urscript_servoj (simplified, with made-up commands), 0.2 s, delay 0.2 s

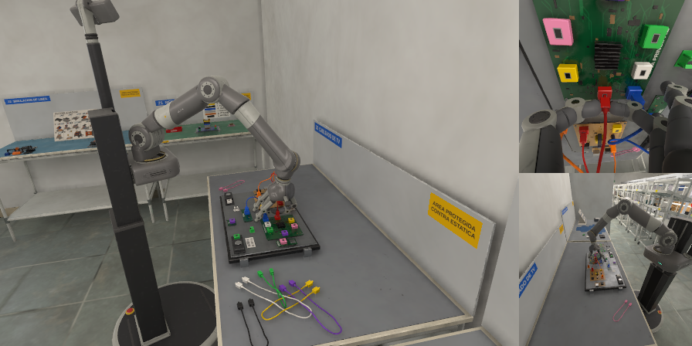R joints 44 56 -6 84 2 67 119, 477 -381 71, 0 32 -95, -95 31 11, 9, tips 0 -18 157, 30 95 176, 0 15 159, -30 94 177. Torso joints 881. Base. Camera -149 -1444 739, 43 83 -36, 87 -48 -6
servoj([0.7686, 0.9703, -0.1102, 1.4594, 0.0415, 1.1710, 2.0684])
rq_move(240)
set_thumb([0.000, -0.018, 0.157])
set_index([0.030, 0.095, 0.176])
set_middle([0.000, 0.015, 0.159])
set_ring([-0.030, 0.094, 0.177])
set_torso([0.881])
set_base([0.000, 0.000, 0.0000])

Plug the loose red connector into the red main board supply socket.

servoj([0.7656, 0.9833, -0.1097, 1.4556, 0.0478, 1.1599, 2.0717])
rq_move(255)
set_thumb([0.000, 0.003, 0.143])
set_middle([0.000, -0.020, 0.134])
set_base([0.000, 0.000, 0.0004])
